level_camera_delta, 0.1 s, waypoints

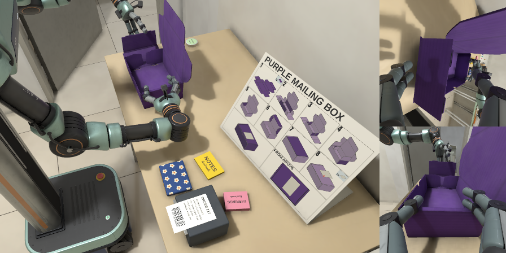R -117 733 829, -33 9 94, 93 -12 34, 72, tips 0 -45 145, 12 44 147, -12 45 146. L -202 702 1094, 52 63 -57, 33 -77 -55, 110, tips 0 64 146, 12 -63 147, -12 -63 147. Base. Camera 1623, -1 76 65, 100 1 0

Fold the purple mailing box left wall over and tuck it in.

R499512501501502498501t500498500i500500500m500501500 L504510501498501500509t500504500i500496500m500495500 B500500500
